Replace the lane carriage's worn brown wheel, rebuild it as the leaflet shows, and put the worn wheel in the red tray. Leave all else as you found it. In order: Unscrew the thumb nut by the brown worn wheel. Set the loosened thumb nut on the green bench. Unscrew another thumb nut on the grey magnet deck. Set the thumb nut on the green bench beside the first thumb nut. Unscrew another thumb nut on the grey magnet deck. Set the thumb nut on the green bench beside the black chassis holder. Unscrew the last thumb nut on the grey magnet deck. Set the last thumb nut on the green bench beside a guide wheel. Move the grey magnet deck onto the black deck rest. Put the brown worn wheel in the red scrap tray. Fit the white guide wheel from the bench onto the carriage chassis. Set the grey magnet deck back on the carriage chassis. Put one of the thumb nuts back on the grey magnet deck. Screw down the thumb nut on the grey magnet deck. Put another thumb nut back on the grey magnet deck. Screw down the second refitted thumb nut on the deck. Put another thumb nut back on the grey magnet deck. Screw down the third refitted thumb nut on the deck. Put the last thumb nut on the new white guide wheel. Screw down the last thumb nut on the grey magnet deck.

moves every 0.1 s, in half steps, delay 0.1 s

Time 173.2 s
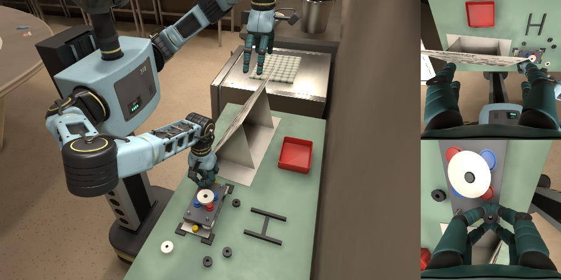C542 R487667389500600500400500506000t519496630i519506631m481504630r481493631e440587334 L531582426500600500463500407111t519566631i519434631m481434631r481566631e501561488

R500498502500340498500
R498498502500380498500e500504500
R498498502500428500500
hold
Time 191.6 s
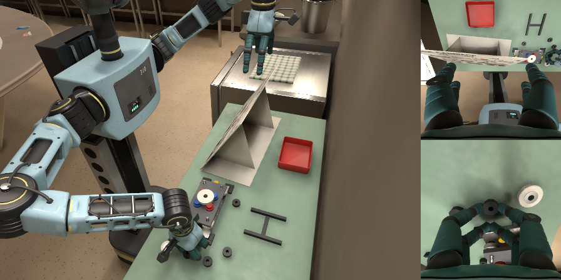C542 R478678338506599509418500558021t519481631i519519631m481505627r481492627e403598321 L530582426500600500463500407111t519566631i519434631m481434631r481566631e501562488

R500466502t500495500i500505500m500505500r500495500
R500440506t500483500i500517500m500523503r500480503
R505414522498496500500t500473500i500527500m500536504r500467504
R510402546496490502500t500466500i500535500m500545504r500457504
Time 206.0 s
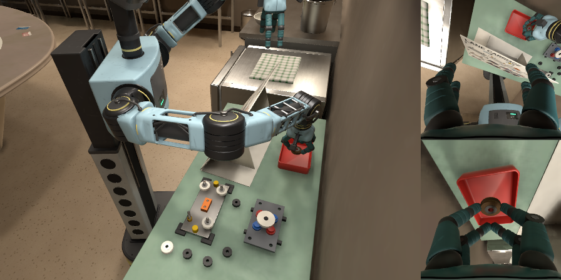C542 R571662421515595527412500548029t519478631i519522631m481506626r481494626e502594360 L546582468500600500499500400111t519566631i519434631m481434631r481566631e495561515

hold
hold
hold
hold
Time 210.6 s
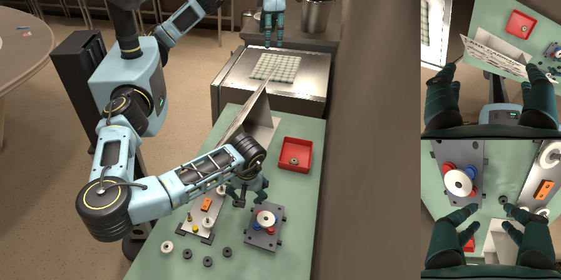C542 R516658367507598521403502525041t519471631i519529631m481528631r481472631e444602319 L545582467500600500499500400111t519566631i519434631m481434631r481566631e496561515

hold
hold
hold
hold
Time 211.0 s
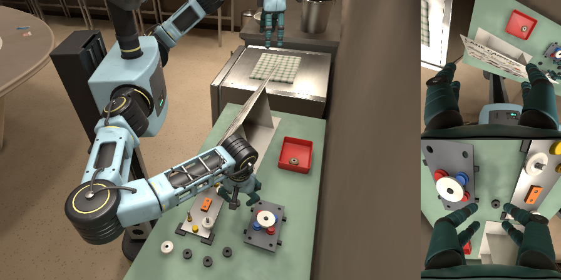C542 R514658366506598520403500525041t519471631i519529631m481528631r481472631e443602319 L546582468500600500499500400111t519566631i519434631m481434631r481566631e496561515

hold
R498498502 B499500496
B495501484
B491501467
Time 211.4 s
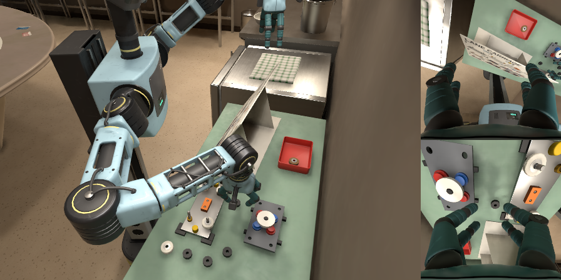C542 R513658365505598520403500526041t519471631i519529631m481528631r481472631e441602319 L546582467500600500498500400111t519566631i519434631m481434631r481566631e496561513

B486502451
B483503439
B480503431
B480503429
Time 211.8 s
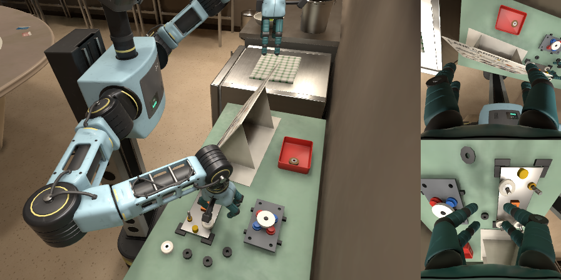C542 R494658354509598519408500540041t519471631i519529631m481528631r481472631e412602319 L541582449500600500484500401111t519566631i519434631m481434631r481566631e499561502

B481503433
B484503442
B488502456
B492501472
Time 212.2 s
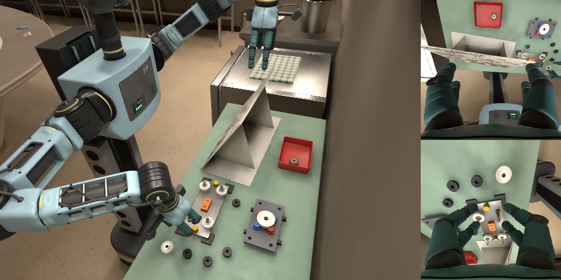C542 R468658344512598518417500556041t519471631i519529631m481528631r481472631e385602324 L532582429500600500466500406111t519566631i519434631m481434631r481566631e501561489

hold
hold
hold
hold
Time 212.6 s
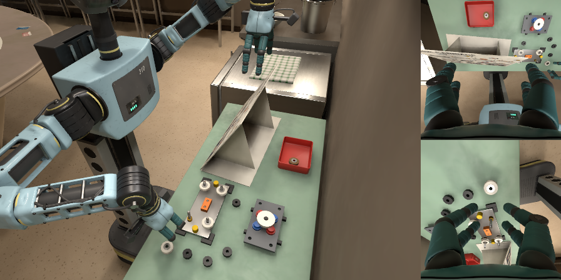C542 R464658343512598517419500558041t519471631i519529631m481528631r481472631e381602324 L530582426500600500463500407111t519566631i519434631m481434631r481566631e501561488

hold
R496524502
R496552500
R496576500
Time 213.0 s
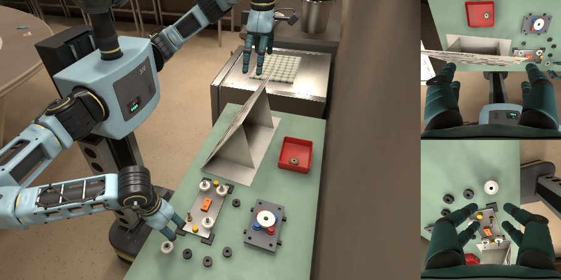C542 R464659343513598517419500558041t519471631i519529631m481528631r481472631e381603324 L530582426500600500463500407111t519566631i519434631m481434631r481566631e501561488

R494582500
R494570502
R496556502
R498542502
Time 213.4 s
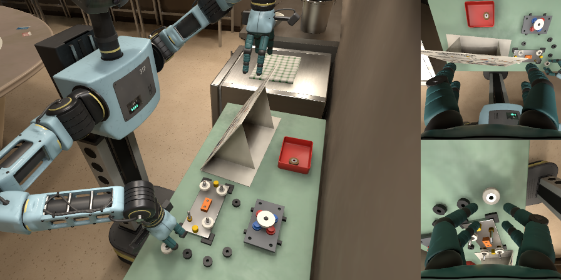C542 R464671342512598517419500558041t519471631i519529631m481528631r481472631e382603324 L530582426500600500463500407111t519566631i519434631m481434631r481566631e501561488

R498534502
R498524502
hold
hold
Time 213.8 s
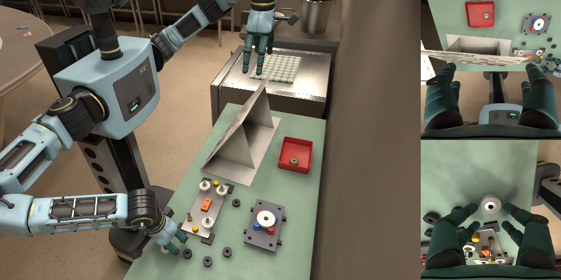C542 R463677342512598517419500558041t519471631i519529631m481528631r481472631e383603324 L530582426500600500463500407111t519566631i519434631m481434631r481566631e501561488

hold
hold
Rt500506500i500494500m500495500r500506500
Rt500511500i500489500r500510500
Ri500495500m500495500r500505500
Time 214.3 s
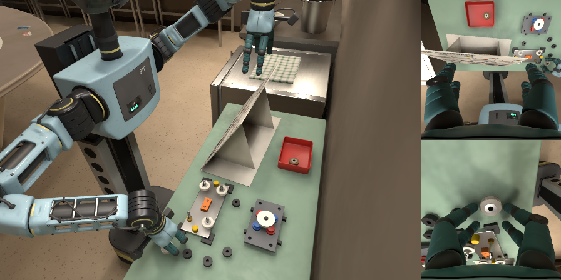C542 R463677342512598517419500558036t519474631i519526631m481527631r481474631e383603324 L530582426500600500463500407111t519566631i519434631m481434631r481566631e501561488

Rt500499500m500494500r500505500
Ri500500499m500495500r500504500
Rt500504499i500494498m500497499r500504499
Rt500511498i500488497m500491497r500510497
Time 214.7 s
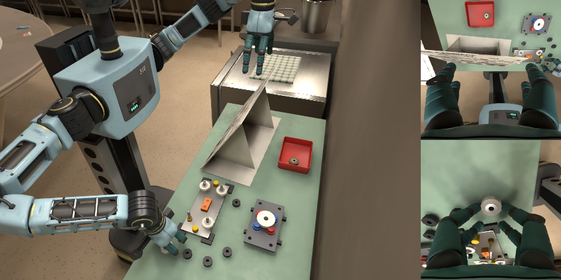C542 R463677342512598517419500558033t519475631i519525631m481520631r481481631e383603324 L530582426500600500463500407111t519566631i519434631m481434631r481566631e501561488

Rt500515496i500480494m500484494r500516494
R498492502t500515495i500478492m500484493r500516493
R498464504i500476492m500488495r500512495
R502432506
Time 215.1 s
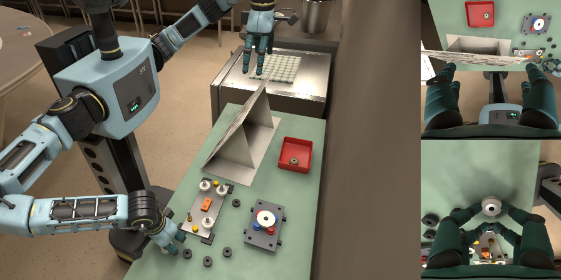C542 R463677342512598517419500558029t519479631i519524631m481507626r481494626e383603324 L530582426500600500463500407111t519566631i519434631m481434631r481566631e501561488

R511404520500498500500i500477492r500504498
R526394543500496500500
R547418574500492500500
R566452600500490502500
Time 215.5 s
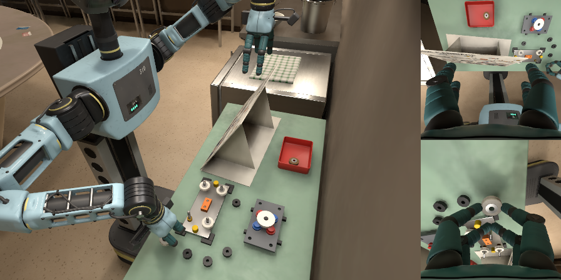C542 R466663345513598517418501558028t519479631i519524631m481507626r481494626e385602323 L530582426500600500463500407111t519566631i519434631m481434631r481566631e501561488

R570488607500490502500e621468486
R565512598500490500500
R544516570
hold
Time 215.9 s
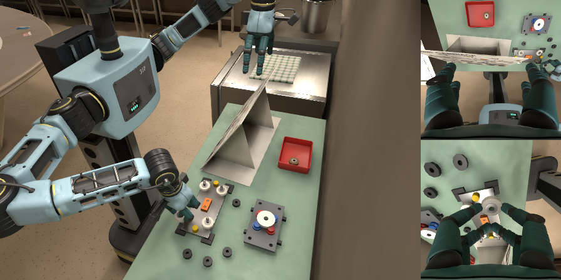C542 R476661360511598517415500553028t519479631i519524631m481507626r481494626e402598321 L531582426500600500463500407111t519566631i519434631m481434631r481566631e501561488

hold
hold
hold
hold
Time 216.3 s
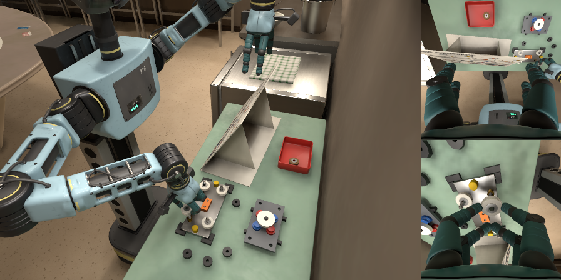C542 R478662363511598517415500552028t519479631i519524631m481507626r481494626e404597321 L530582426500600500463500407111t519566631i519434631m481434631r481566631e501561488

R500500502
R502502502
R504506502
R504508502
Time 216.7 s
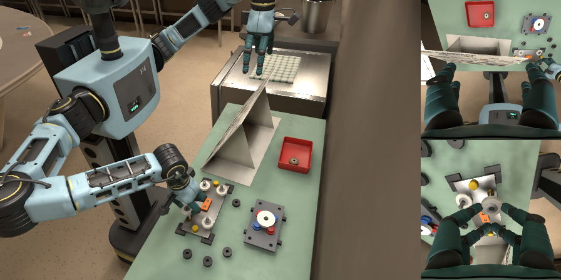C542 R478662363511598518415500552028t519479631i519524631m481507626r481494626e404597321 L530582426500600500463500407111t519566631i519434631m481434631r481566631e501561488

R502512502
R500512502
R498514502
R498514502
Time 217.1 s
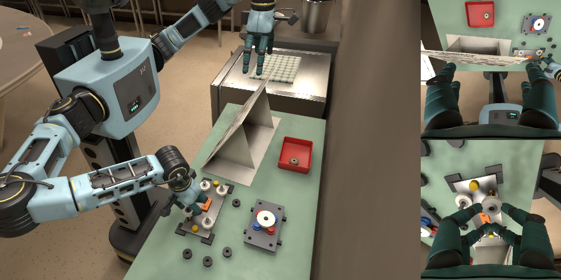C542 R479664363511598518415500552028t519479631i519524631m481507626r481494626e404598321 L530582426500600500463500407111t519566631i519434631m481434631r481566631e501561488

R498514502
R500514502
R500514502
R500514502
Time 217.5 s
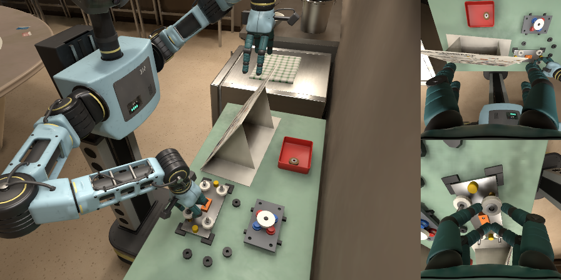C542 R479667363511598518415500552028t519479631i519524631m481507626r481494626e405598321 L530582426500600500463500407111t519566631i519434631m481434631r481566631e501561488

R498514502
R498498502
hold
hold
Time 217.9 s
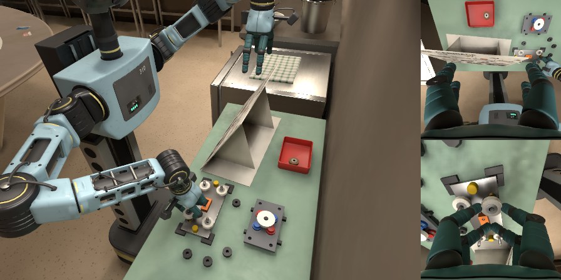C542 R479668363511598517415500552028t519479631i519524631m481507626r481494626e405599321 L530582426500600500463500407111t519566631i519434631m481434631r481566631e501561488

hold
hold
hold
hold
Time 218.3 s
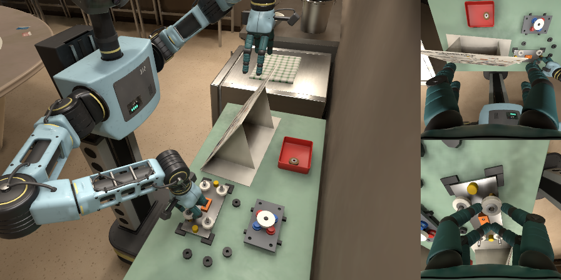C542 R479667363511598518415500552028t519479631i519524631m481507626r481494626e405599321 L530582426500600500463500407111t519566631i519434631m481434631r481566631e501561488

R500502502
R500506502
R500510502
R498512502
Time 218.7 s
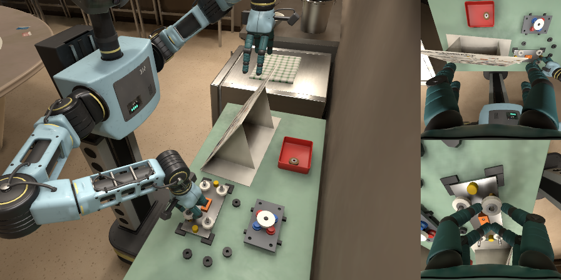C542 R479668363511598518415500552028t519479631i519524631m481507626r481494626e405599321 L530582426500600500463500407111t519566631i519434631m481434631r481566631e501561488

R498514502
R500514502
R500512502
R500512502500500500500
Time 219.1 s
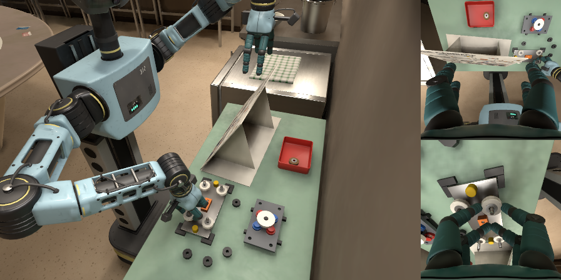C542 R479670363511598518415500552028t519479631i519524631m481507626r481494626e405599321 L530582426500600500463500407111t519566631i519434631m481434631r481566631e501561488

R500512502
R500512502
hold
hold
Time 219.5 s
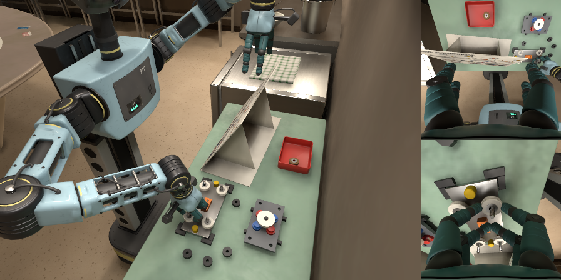C542 R479672363511598518415500552028t519479631i519524631m481507626r481494626e406600321 L530582426500600500463500407111t519566631i519434631m481434631r481566631e501561488

hold
hold
Rt500511497i500481494m500497499r500504499
Rt500504499i500493498m500499499r500501499
R500496502t500499500i500501500m500501500r500499500
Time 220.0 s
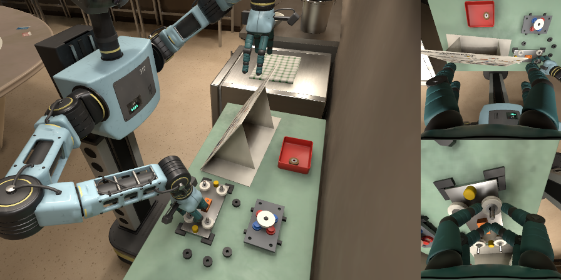C542 R479672363511598518415500552029t519479631i519524631m481507626r481494626e406600321 L530582426500600500463500407111t519566631i519434631m481434631r481566631e501561488

R500494502t500497500i500503500m500503500r500497500
R498480502t500495500i500504500m500505500r500495500
R498466502t500493500i500505500m500513503r500486503
R498454502t500496500m500515504r500484504
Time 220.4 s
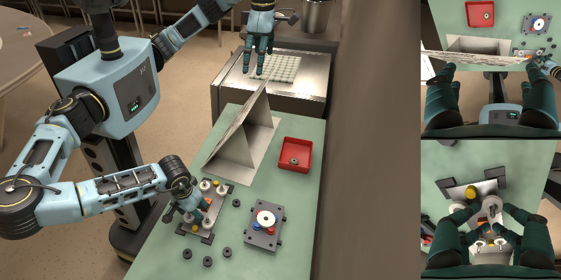C542 R479670363511598518415500552038t519474631i519528631m481512627r481489627e405599321 L530582426500600500463500407111t519566631i519434631m481434631r481566631e501561488

R498450502i500501500m500513504r500485504
R498460502i500498499m500509502
R498476504500500502500i500497500r500494501
Rm500503501
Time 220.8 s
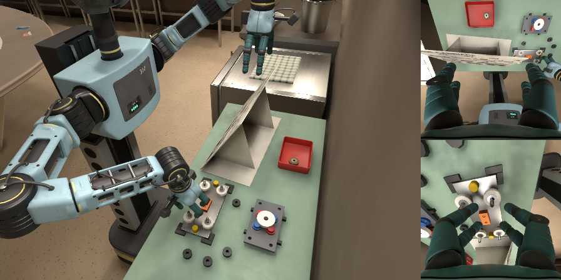C542 R479664363511598518415500552041t519472631i519529631m481525630r481475631e404598321 L530582426500600500463500407111t519566631i519434631m481434631r481566631e501561488

hold
R500498502
Rm500501500
R506496500t500494500i500506500m500507500r500493500
R536490495496496502500t500482500i500518500m500519500r500481500
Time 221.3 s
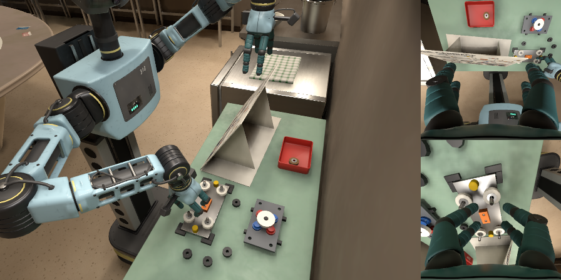C542 R479663363510598518415500553039t519472631i519527631m481527631r481473631e405598321 L530582426500600500463500407111t519566631i519434631m481434631r481566631e501561488

R574484491492492504500t500471500i500530500m500530500r500470500e582478511
R609484486490490506500t500475500i500527500m500526500r500473500e617476522
R629488485488488506500e629474533
R637494485486488505500i500508499m500508499
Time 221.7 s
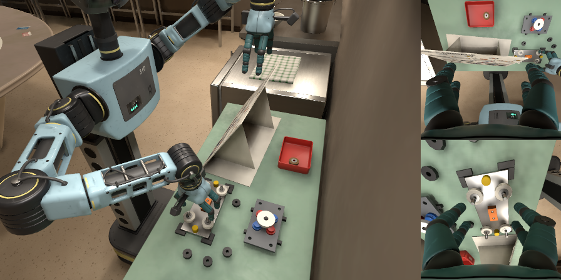C542 R490662361507599515413499549094t519444631i519554632m481554632r481446631e419595323 L530582426500600500463500407111t519566631i519434631m481434631r481566631e501561488

R639496483486488505500r500497500
R639498483484488503500
R639498483484488503500
R635504485484488501500e625512591
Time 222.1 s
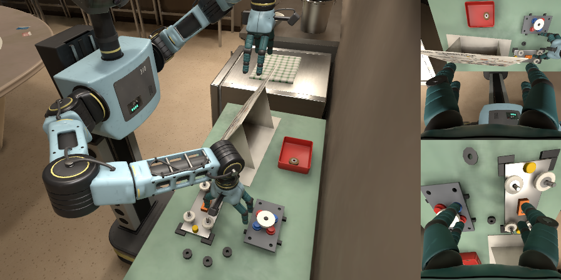C542 R511661358502600508410498543101t519441631i519559631m481559631r481441631e440594332 L530582426500600500463500407111t519566631i519434631m481434631r481566631e501561488

R627514485486488501500e616520600
R600540490488490502500e593532593
R568560492e569540577
R536556497494496498500e540538545
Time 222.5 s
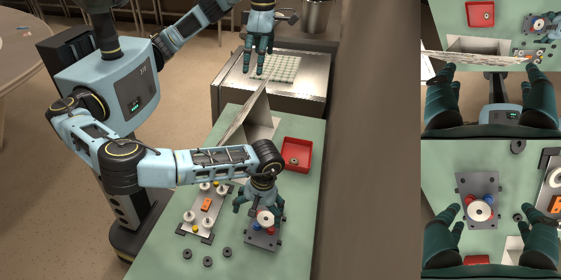C542 R530664355499600502407498538102t519441631i519559631m481559631r481441631e456598346 L530582426500600500463500407111t519566631i519434631m481434631r481566631e501561488

Re517524523
hold
hold
hold
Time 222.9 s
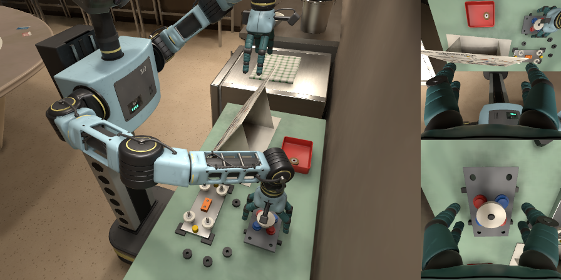C542 R533670355500600501407500537102t519441631i519559631m481559631r481441631e457601349 L530582426500600500463500407111t519566631i519434631m481434631r481566631e501561488

hold
R498508500
R498516500
R498522500
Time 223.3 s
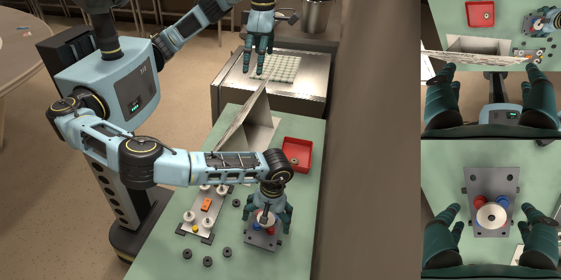C542 R533671354500600500407500537102t519441631i519559631m481559631r481441631e457601349 L530582426500600500463500407111t519566631i519434631m481434631r481566631e501561488

R498524500
R498524500
R496522500498502500500
R496516502
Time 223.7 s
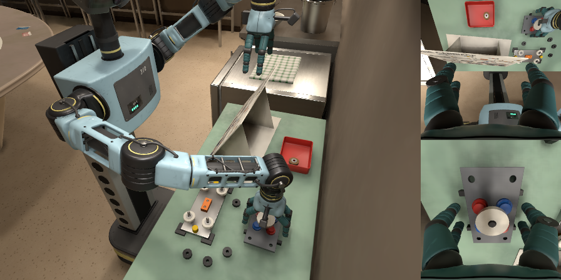C542 R533675354500600500407500537102t519441631i519559631m481559631r481441631e458603349 L530582426500600500463500407111t519566631i519434631m481434631r481566631e501561488

R496510502
hold
hold
hold
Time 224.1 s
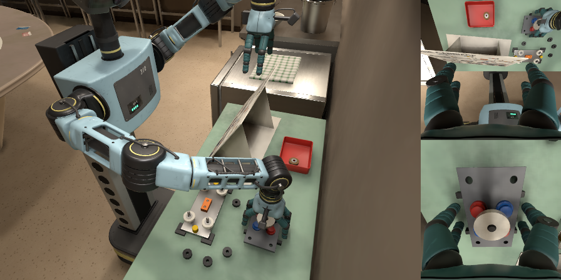C542 R533677354500600500407500537102t519441631i519559631m481559631r481441631e458604349 L530582426500600500463500407111t519566631i519434631m481434631r481566631e501561488

Rt499506500i500494500m500494500r500506500
Rt499512500i500488500m500488500r500512500
hold
Rt500510501i500485501m500484501r500515501
Rt500522500i500465498m500465498r500534498
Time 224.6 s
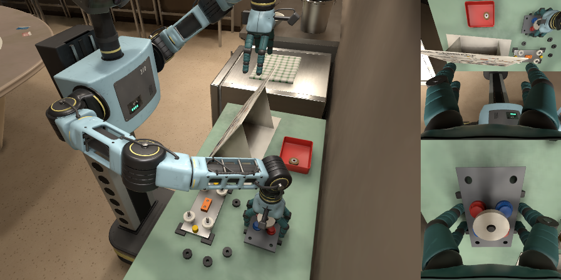C542 R533677354500600500407500537084t518451631i519550631m481550631r481451631e458604349 L530582426500600500463500407111t519566631i519434631m481434631r481566631e501561488

Rt500535496i500448489m500447489r500551490
R498494502t500532496i500452491m500452491r500547491
R498472502t500529498i500455493m500455493r500544493
R496444504t500526498i500459494m500458494r500540494
R482420507t500523499i500462496m500462496r500536496
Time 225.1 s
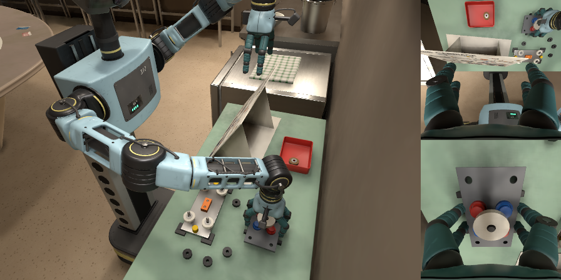C542 R533674354500600500407500537081t518452631i519549631m481549631r481452632e458603349 L531582426500600500463500407111t519566631i519434631m481434631r481566631e501561488

R461412515t500522500i500464497m500464497r500534497e471450465
R433426526500498500500t500521499i500466497m500466497r500532497e452448448
R409448533t500520500r500531498e438452440
R390472540t500521499i500465497m500465497r500533497
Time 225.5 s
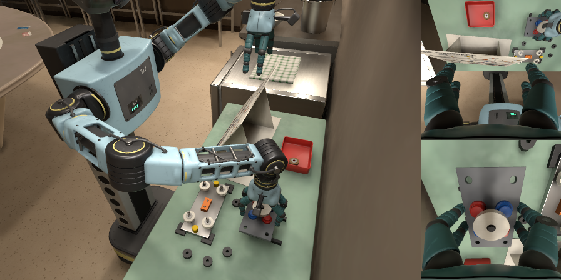C542 R526663357501600499407501537082t518452631i519549632m481549631r481452632e451595341 L530582426500600500463500407111t519566631i519434631m481434631r481566631e501561488

R382486544
R380494546
R380498548
R382498546502498502500e437492462
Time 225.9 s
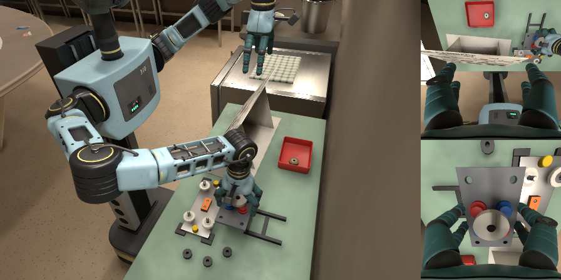C542 R508661364501600499407502537082t518452631i519549632m481549631r481452632e439592333 L530582426500600500463500407111t519566631i519434631m481434631r481566631e501561488

R384500546e441492468
R398510540
R415518535
R443518524
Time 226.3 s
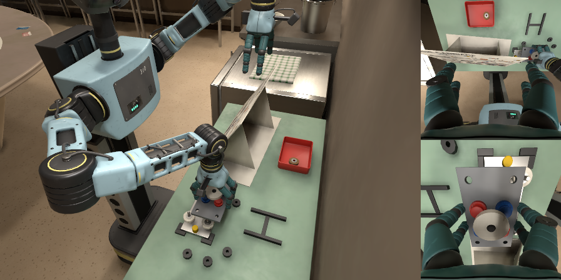C542 R493663370502600500407502536082t518452631i519549632m481549631r481452632e430591328 L530582426500600500463500407111t519566631i519434631m481434631r481566631e501561488

R468512513
hold
hold
hold
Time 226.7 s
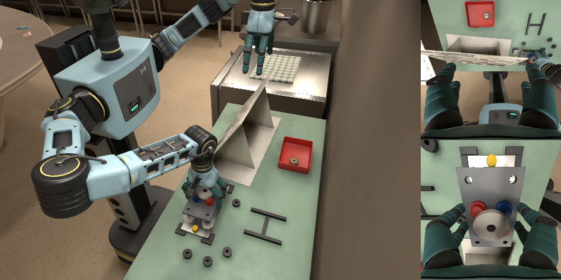C542 R489665371501600500407501536082t518452631i519549632m481549631r481452632e429592327 L530582426500600500463500407111t519566631i519434631m481434631r481566631e501561488

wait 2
R498502504
R500506504
R500510504
R500510502
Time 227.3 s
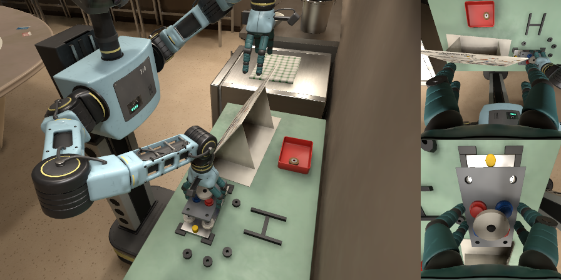C542 R489665372500600500407500536082t518452631i519549632m481549631r481452632e429592327 L530582426500600500463500407111t519566631i519434631m481434631r481566631e501561488

R498512502
R498512502
R498512502
R498512502
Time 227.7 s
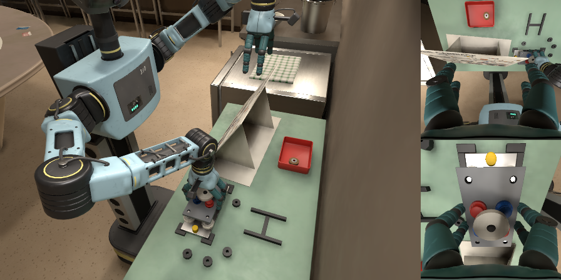C542 R489668372500600500407500536082t518452631i519549632m481549631r481452632e430593327 L530582426500600500463500407111t519566631i519434631m481434631r481566631e501561488

R498512502
R498512502
R498512502
R498512502
